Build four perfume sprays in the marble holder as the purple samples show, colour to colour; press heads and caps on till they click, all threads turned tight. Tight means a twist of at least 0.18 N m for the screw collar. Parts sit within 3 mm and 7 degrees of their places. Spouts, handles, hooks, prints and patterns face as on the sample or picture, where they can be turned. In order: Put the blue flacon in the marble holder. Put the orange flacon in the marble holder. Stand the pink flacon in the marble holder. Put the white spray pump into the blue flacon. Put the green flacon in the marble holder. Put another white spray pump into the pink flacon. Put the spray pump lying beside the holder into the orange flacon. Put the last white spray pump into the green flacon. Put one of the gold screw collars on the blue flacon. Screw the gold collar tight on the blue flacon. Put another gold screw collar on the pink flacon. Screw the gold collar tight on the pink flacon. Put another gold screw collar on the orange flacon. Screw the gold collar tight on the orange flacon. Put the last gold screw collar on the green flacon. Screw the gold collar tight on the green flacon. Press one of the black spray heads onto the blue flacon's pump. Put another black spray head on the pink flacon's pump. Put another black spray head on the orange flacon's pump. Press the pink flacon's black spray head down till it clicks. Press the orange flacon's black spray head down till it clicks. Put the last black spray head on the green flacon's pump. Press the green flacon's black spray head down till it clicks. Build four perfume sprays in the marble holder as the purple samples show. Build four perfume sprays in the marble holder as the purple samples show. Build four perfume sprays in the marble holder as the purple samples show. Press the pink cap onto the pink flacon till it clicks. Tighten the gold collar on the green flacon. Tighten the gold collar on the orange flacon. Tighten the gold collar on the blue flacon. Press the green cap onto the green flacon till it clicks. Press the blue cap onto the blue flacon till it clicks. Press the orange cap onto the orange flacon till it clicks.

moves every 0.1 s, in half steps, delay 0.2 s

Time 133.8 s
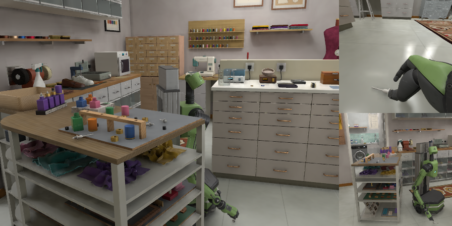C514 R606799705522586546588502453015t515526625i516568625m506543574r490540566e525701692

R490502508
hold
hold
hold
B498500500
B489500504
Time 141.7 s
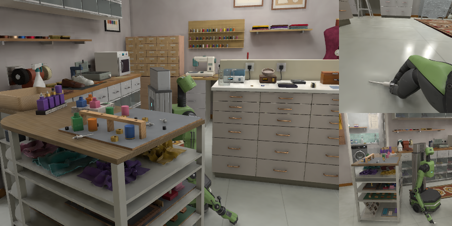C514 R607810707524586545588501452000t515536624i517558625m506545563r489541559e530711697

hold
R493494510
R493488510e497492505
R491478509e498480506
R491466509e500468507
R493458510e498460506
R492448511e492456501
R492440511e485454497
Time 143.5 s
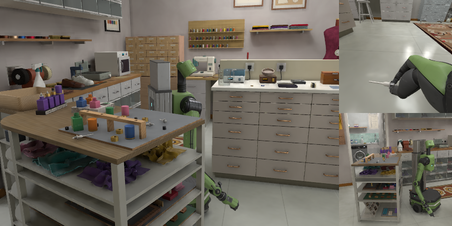C514 R607781706524586545588501452000t515536624i517558625m506545563r489541559e528685696

R492450511e496456502
R490452510e496456502
R489454512e498456503
R489454512e499456504
R491450513e498456503
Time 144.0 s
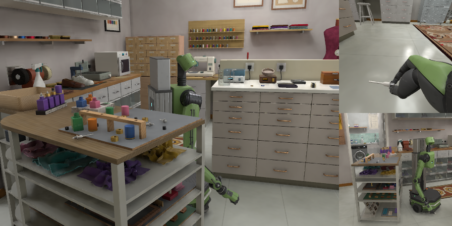C514 R607770706524586545588501452000t515536624i517558625m506545563r489541559e528673696

R492450511e496456502
R492452511e496456502
R489454512e498458503
R489458512e503458507
R489466512e511460512
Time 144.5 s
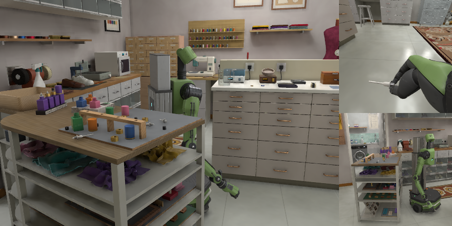C514 R607758706523586545588501452000t515536624i517558625m506545563r489541559e528662696

R491478513e508474510
R491488513e501490506
hold
hold
R491492513
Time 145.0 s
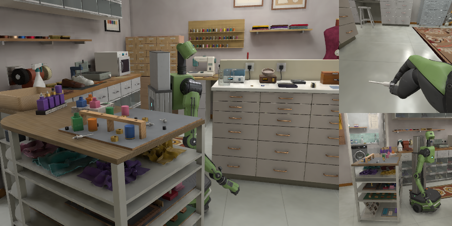C514 R607753706524586545588501452000t515536624i517558625m506545563r489541559e530654697

R491486513e496490502
R489476512e498480503
R489464512e498468503
R489456512e496460502
R491446513e491454499
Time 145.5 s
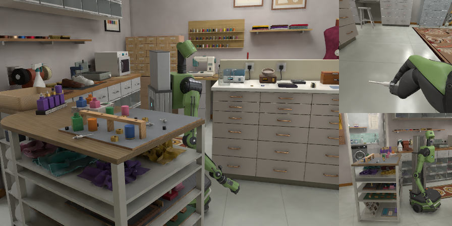C514 R607750706524586545588501452000t515536624i517558625m506545563r489541559e530652697

R491438513e485452494
R491442513e488454496
R489450512e494456501
R488454514e498456503
R488452514e498456503
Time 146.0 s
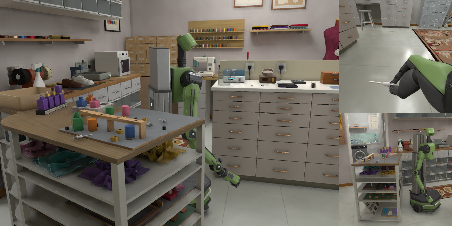C514 R607737706523586545588501452000t515536624i517558625m506545563r489541559e528641696

R490450515e496456502
R490450515e494456501
R488452514e497456500
R488452514e497456500
R488454514e499456502
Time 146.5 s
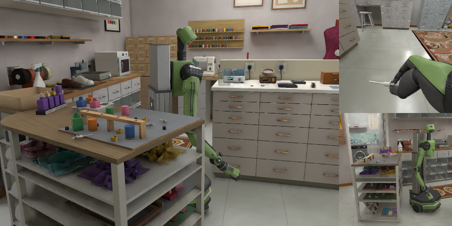C514 R608726706523586545588501452000t515536624i517558625m506545563r489541559e528629696

R490452515e497456500
R488452514e496456499
R488454514e497456500
R488452514e496456499
R490452515e497456500
